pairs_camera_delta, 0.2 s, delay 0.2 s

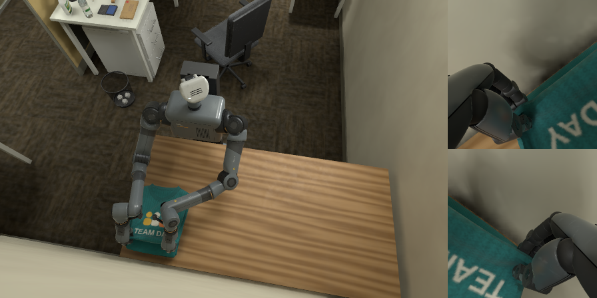R -486 461 1385, 1 37 93, -16 92 -36, 2, tips 17 40 122, 25 59 125, 6 59 125, -13 52 121. L -281 490 1373, 2 37 93, 19 -91 36, 3, tips 16 -40 122, 25 -60 125, 6 -59 125, -13 -51 121. Base. Camera 1557, 0 -41 -91

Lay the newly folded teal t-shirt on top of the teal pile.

R: position x=+0 y=+4 z=+1 rotation rx=+0.2 ry=+0.3 rz=-0.1 grip=-2 thumb thumb_x=+4 thumb_y=+27 thumb_z=-13 index index_x=-2 index_y=-19 index_z=-8 middle middle_x=+0 middle_y=-12 middle_z=-6 ring ring_x=+0 ring_y=+0 ring_z=+0 | L: position x=+0 y=+5 z=+0 rotation rx=+0.0 ry=-0.1 rz=+0.0 grip=-3 thumb thumb_x=+5 thumb_y=-29 thumb_z=-15 index index_x=-2 index_y=+22 index_z=-10 middle middle_x=+0 middle_y=+12 middle_z=-6 ring ring_x=+0 ring_y=+1 ring_z=+0
